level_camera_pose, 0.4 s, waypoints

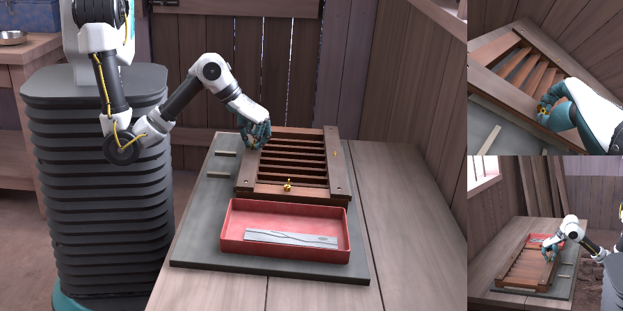R 56 514 1069, 0 100 0, 99 0 -13, 7, tips 15 35 124, 23 57 125, 7 57 125, -10 43 56, -22 42 51. Base. Camera 603, 1 46 89, 100 -1 0
R514629517500600500599500487007t500500500i500500500m500500500r500500500l500500500 B500500500

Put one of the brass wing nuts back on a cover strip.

R515628517500600500599500487014t500495500i500504500m500504500
